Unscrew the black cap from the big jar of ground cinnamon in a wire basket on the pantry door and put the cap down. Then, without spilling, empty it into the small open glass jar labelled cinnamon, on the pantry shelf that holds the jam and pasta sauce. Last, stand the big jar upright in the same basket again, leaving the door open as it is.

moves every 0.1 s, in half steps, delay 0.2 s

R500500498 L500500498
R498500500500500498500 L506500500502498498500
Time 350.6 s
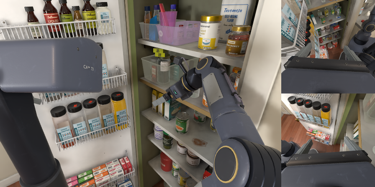C529 R516593406444567549563497577110e541570302 L401589379578555530523520405110e368587290

R492500502500502496480 L514500499506496496486
R484500505498504492500 L528500500509492489500
R476500507495506488500 L544500501515486483500
R471500512495508484500 L558498505521480479500
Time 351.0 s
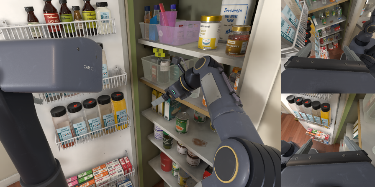C529 R514593407446569549564496577110e541570302 L404590379579551535527523406110e368588287

R469502514495508482500 L571496508524476473500
R471502514495508482500 L579496513526472468500
R473502514493508484500 L581494517526470466500e499542454
R479500511493506484500 L579490521524468467500e494534470
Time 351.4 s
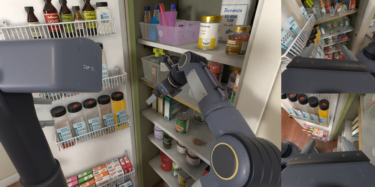C529 R508594410458577549568491573090e541570307 L419589381579528555547531417096e369596275

R485500511495504486500 L574488526520470469500e487522491
R490500509495502488500 L566488528518470471500e479508513
R492500508495500490500 L558486531517470475500
R496500506498500492500 L552484531515472477500
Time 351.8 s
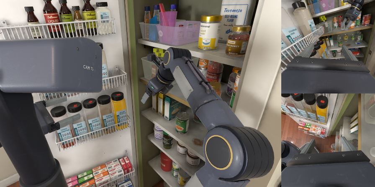C529 R504594412468583546569487571090e540570313 L434587387567501574571529435096e366601272

R498500506498500492500 L548484531513472479500
R498498506496500492500 L544480535509470481500
R500500506496498492500 L543474542509466483500
R502500506498498492500 L541466548507462484500
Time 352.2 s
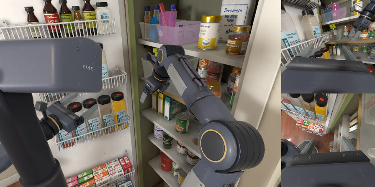C529 R503594414474586544568484572090e538569317 L446583396546484588588521458096e361592289

R502500506498500492500 L535464550503460484500
R500500504496500492500 L525462555499456484500
R498500504496498492500 L519460557495452486500
R498498504496498492500 L511458557491450486500
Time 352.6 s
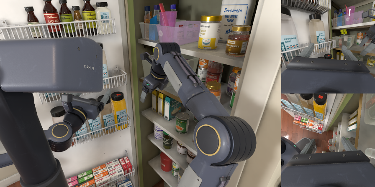C529 R503594415478588542566482573090e537569321 L452576406519479596598512483096e375575311

R498498504496500492500 L503458556487448489500
R496498504496500494500 L497458552483450489500
R494500504496500494500 L493462545481454487500
R494498500496500496500 L490466535485462489500
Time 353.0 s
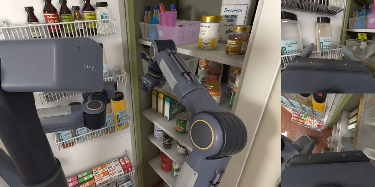C529 R503594417483591538565481574090e535570325 L454568419481489598598504520096e391569337

R494498500496500496500 L490472527487468491500
L491478519492476492500
L495486510494486496500
L496492504498492498500
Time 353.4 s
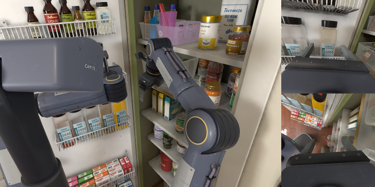C529 R502594418485592536564482574090e534570328 L452562426458502591591500542096e403569349

hold
hold
hold
hold
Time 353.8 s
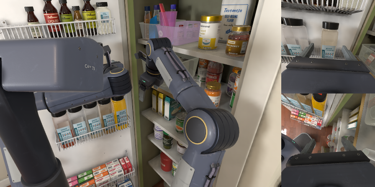C529 R502594418485592536564482574090e534570328 L452561426454503589589500546096e405570350

L498498496
R498498496 L498496494
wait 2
L498498498
hold
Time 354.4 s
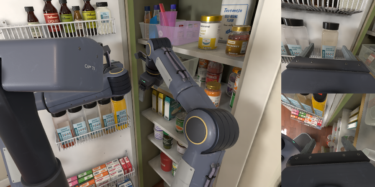C529 R502594418485592536564482574090e534570328 L452561426454503589589500546096e405570350

L498500500
L494504508498500500500
L489510523496500498500
R498498498 L480516539496500496500
L475520552496500496500
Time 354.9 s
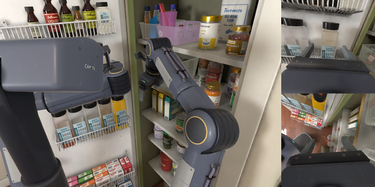C529 R502594418485592536564482574090e534570328 L451562428454504589589500546096e404570350

L473518556496500498500
L475512554
L477506545498502500500
L478502535
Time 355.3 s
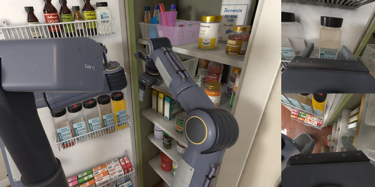C529 R502594418485592536564482574090e533570328 L446566439454508589589500546096e403571353

L483500525
L491500515
L496500504
hold
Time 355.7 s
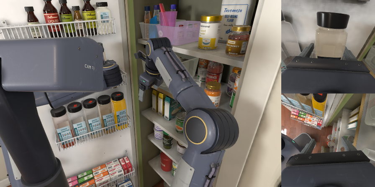C529 R502594418485592536564482574090e534570328 L442567447455509589589500545096e402572354

hold
L500498498500500500460
L500498498500500500460
L500498496500500500460
L500498496500500500460
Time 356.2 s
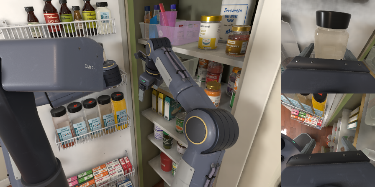C529 R502594418485592536564482574090e534570328 L442567448455509589589500545096e402572355

L500498498500500500460
L500498498500500500490
L498498498500500500490
L498498496502500500490
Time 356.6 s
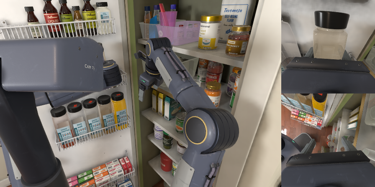C529 R502594418485592536564482574090e533570328 L442567448455509589589501545070e402572355

hold
hold
L500500498
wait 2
R498498494500496498500 L500494498500500498500
R497498490498494498500 L500486498
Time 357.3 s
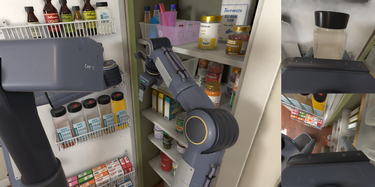C529 R502594418485592536564482574090e534570328 L442567447455508589589500545070e402572354

R497496486498490500500 L500476496
R497496484498488500500 L500470494
R499496482498488500500 L502468492506500504500
R499496482498488500500 L503472490510500505500
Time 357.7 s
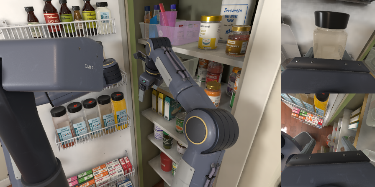C529 R501594416484593534560482578090e534570327 L442564447455509589589500545070e403572355

R501496484496492500500 L505480486514500507500
R501496486496494500500 L507484482519500509500
R503496486496496500500 L507488482521500511500
R505496486498496500500 L507490482521500509500
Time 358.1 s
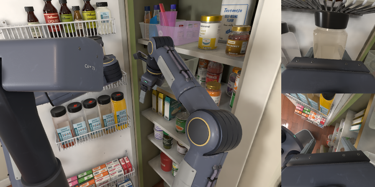C529 R502593413481593530554484582090e535570327 L443559445455500589589500545070e403571353

R505496486498498500500 L507492482519500509500
R507498486496500500500 L507492482519500509500
R509498483494500500500 L505492482519498509500
R511496481494502500500 L505488482521498509500
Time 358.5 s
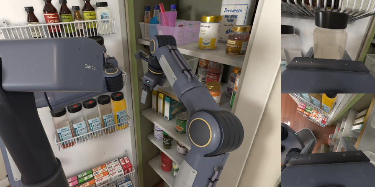C529 R503593410480594528552486584090e535570325 L445557442456482588589500545070e402571352

R513496479494504500500 L507480480521500511500
R513496481494506500500 L507470478519500511500
R513496481494508500500 L510456471521500509500
R515498477496508500500 L516452465516500507500
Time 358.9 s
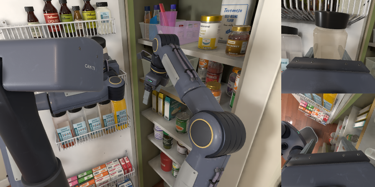C529 R505592407481595524554490583090e536570324 L446556439457470585589501546070e402571352

R515500481496508500500 L520464461510500505500
R513500485496510500500 L523468451
R509500487496510500500 L525476444500500500500
R507500486496508502500 L527480440496500498500
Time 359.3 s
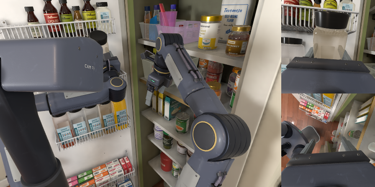C529 R509592403482596522559493580090e537569322 L450547431459459581589500545070e403570350

R505500486498506502500 L527488440492500496500
R507502488498508502500 L528498438490502495500
R507502486498510502500 L524518438488506499500
R509502481498510502500 L521542443486510503500
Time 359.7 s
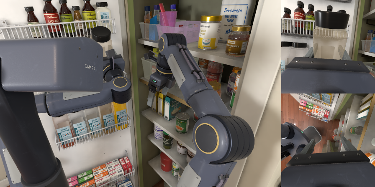C529 R510592401482596521564495577090e537569319 L456543419458463583589500545070e406569348

R507504476496512502500 L517568447484514507500
R507506476496514504500 L519586455483516511500
R504508474498516506500 L520596465481516513500
R504508474500514506500 L523598475481514513500
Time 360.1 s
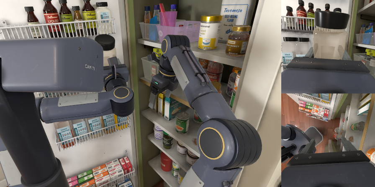C529 R512593397482596520571499571090e539569315 L461555407467471590593508537070e403568344

R502510474500512506500 L523600481483514513500
R499510476500512506500 L525598486485516515500
R496510474500512506500 L527596490487516515500
R494512472502510508500 L532600492489516517500
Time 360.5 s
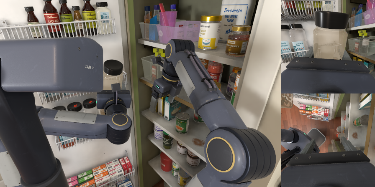C529 R513596392479595522577502563090e540570308 L466576402480480596595521524070e403568344

R492514472502510508500 L534598492491516515500
R490514471502510508500 L536592492493516514500
R486516469503508510500 L540594492493518514500
R484518467505506512500 L543592489495520512500
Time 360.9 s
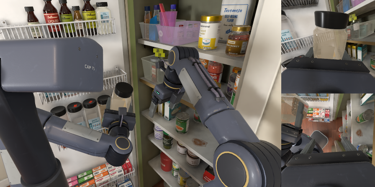C529 R512599387476594525582506557090e542571299 L474597401494486599594533511070e410569350

R480520465505506514500 L551590485499520510500
R478522463507506514500 L557586479500522508500
R480520469505504512500 L560582472502524504500e591524517
R485512475504502508500 L560570468504522500500e593518489
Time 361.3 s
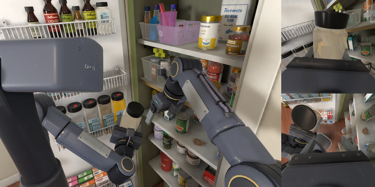C529 R509603380469590529584512553090e544573288 L484617399509488599591542497070e424573358

R491504486502500504500 L548548471504518500500e575512474
R496502492500500502500 L533530478504512498500e551508477
R496500498 L513514489502506498500e527504486
L504504496e508500494
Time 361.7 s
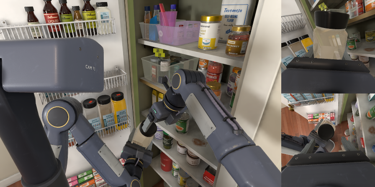C529 R507606376465588532584515552090e544575284 L497631393524485596589542484070e441576355

Le500498498
hold
hold
hold
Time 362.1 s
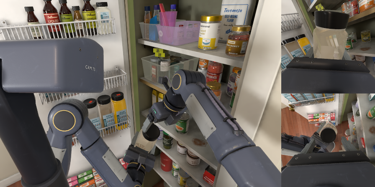C529 R507606376465588532584515552090e544575284 L497632392525485596589542483070e442576354

R494506502500500500492
R490514507
R484524509
R483534511
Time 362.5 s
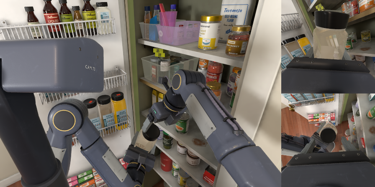C529 R506607377465588532584515552090e544575284 L497632392525485596589542483070e442577354

R483534513
R485528511
R488520507
R492512502
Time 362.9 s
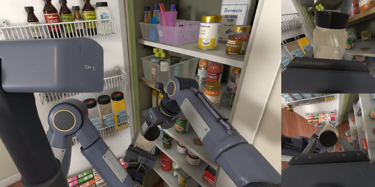C529 R503615380465588532584515552082e544574286 L497632392525485596589542483070e442577354

hold
hold
R498498498500500500460
R498498500500500500460
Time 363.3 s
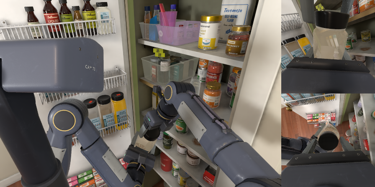C529 R502616380465588532584515552082e544574287 L497632392525485596589542483070e442577354

R498500500500500500460
hold
R498498498502500500460
R498498498502500500490
R498498498500500500490
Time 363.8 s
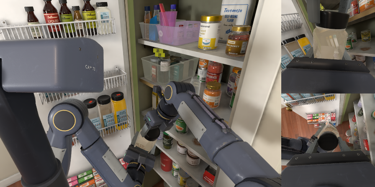C529 R502616380465588532584515552065e544574287 L497632392525485596589542483070e442577354

R498498498500500500490
hold
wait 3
R496498498506488494500 L498498498498502500500
R496498498511470489500 L498498498498504502500
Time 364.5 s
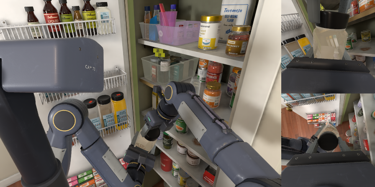C529 R502616380464588532584515552065e544574287 L497632392525485596589542483070e442577354

R498500498523444479500 L500500498496510504500
R498500498532424470500 L502500498492516506500
R498498498536414466500 L502500496492518506500
R498498498538410466500 L500500498492516504500
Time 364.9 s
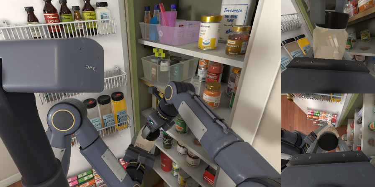C529 R502616380464588532562497578065e545574287 L498632392529487595588543479070e440576354

R498498500536410466500 L500500498494512504500
R500498500536412466500 L500500496494512504500
R500498498538410466500 L500500496494512504500
R500498498538410468500 L500500496494512504500
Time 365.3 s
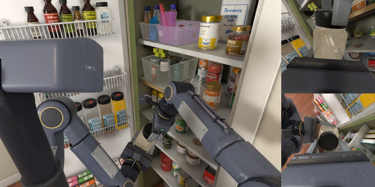C529 R502616380464588531496465594065e546575288 L498633392539493592583545468070e432573354

R500498500538412468500 L500500496494512504500
R498498500538414468500 L500500496494514502500
R498498500538412466500 L500500494494514502500
R498496500538412468500 L500500494494512502500
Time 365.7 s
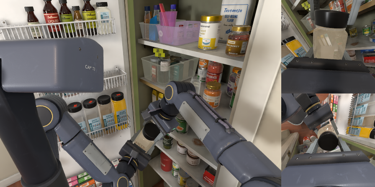C529 R502616380465588531427453550065e547575288 L499633392549498587577547457070e426572354

R500496500538412468500e516506503 L502500494494512504500
R500496500538412468500 L502500494494514504500
R498496500540410468500 L500500494494514504500
R496498500538410470500 L500500494496512504500
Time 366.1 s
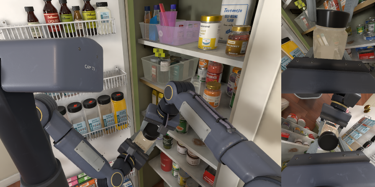C529 R502616380465589531407470481065e550576289 L499633392557503582571547449070e419570353

R498496500538412470500 L502500494496512502500
R498496500538414470500 L502500494496514502500
R496496500536414470500 L502500494494514504500
R496496500536412470500 L502500494494514504500
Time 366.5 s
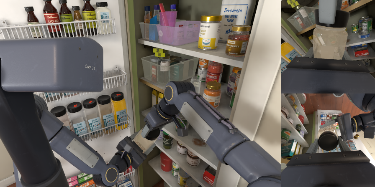C529 R502616380465588531430498429065e551577290 L499633391563507578566548442070e412570351

R496496498536412470500 L502500494496512504500
R496496498538412470500 L502500494496512504500
R496496498538408468500 L502500494496514504500
R496498498538408468500e516508507 L502500496494514504500
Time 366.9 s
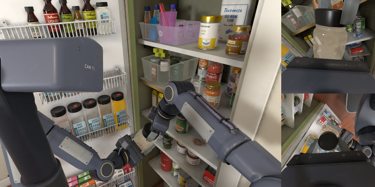C529 R502616380465588532491530405065e553577290 L500634391569512571559547435070e406569349

R496498498536410470500 L502500496494512504500
R498498498536410468500 L502500496496512504500
R498498498536412468500 L502498496496512504500
R498498498534412470500 L500500496494512504500
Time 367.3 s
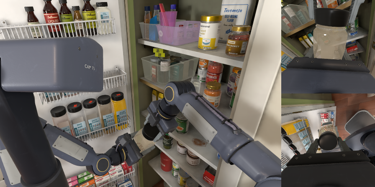C529 R502616380465588532565547441065e556579292 L500634390576517563550546427070e401569347

R498498498534414468500 L500498496494512504500
R498496498534416470500 L500498498496512504500
R500496496527432474500 L500500498496508502500
R502494496519454483500e514508507 L498500498498504502500
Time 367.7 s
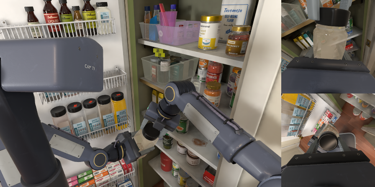C529 R502615380465588532592539495065e558580293 L501634390580521556542546422070e397569345

R502492494510478491500
R502492496
L498498498500500500500
R498498498500500500500
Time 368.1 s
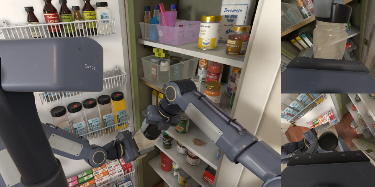C529 R503614379465588532593531518065e560581294 L501634390581523554540545420070e396569344

hold
hold
R502490494
R508480492
R513470489500506500500
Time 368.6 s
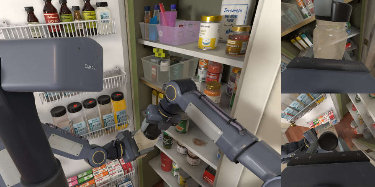C529 R503614379465588532593531518065e560581294 L501634390581523554540545420070e396569344

R521464491498514502500
R530468506494536506500
R537480522491560511500
R542494536487580515500
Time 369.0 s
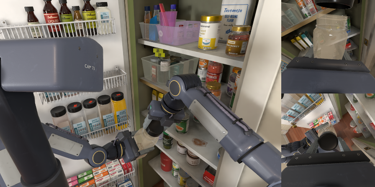C529 R507607378466588534594532511065e561582293 L501634390581523554540545420070e396569344

R545504543487590517500
R545512547489594521500
R543518548493596522500
R541524546495596522500
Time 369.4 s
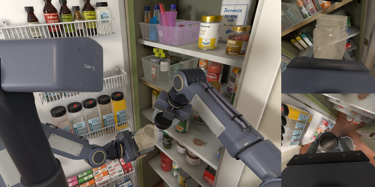C529 R516607386479588542578541453065e555578292 L501634390581523554540545420070e396569344

R539528544495594524500
R537532544498592526500
R535538542502592526500
R532544540506590526500
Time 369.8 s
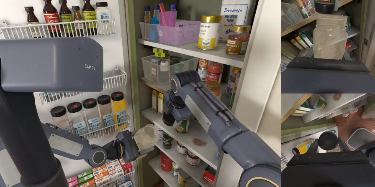C529 R526612397496588547520547414065e548574296 L500634390581523554540545420070e396569344

R531550542508594528500
R528556540510592527500
R526562539512590529500
R526570537514592529500
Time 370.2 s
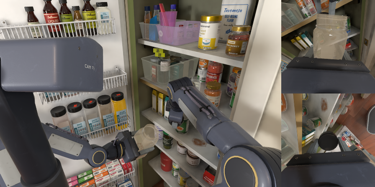C529 R533623407511587548453547425065e542570303 L501634390581523554540545420070e396569344

R526572533516588529500
R526578529518590529500e457492557
R527580524520588529500e451494561
R531584518522590531500e454498563
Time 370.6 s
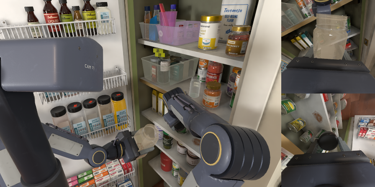C529 R539641416525586544407534486065e534568315 L501634390581523554540545420070e396569344

R541584508522588533500e459502560
R550574499520580531500
R558560497516568527500
R558546507509544518500
